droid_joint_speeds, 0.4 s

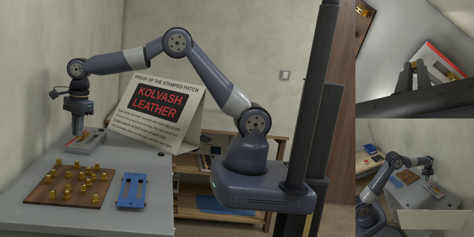R joints 2 55 50 0 74 -54, 672 -20 1032, 1 1 -100, 78 -62 0, 11. Torso joints 587. Base. Camera 377 1059 1379, -5 -97 -23, -99 2 11

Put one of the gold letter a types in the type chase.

[0.30, 0.14, -0.19, 0.00, 0.04, -1.50, 0.93, 0.000, 0.000, 0.000, 0.000]
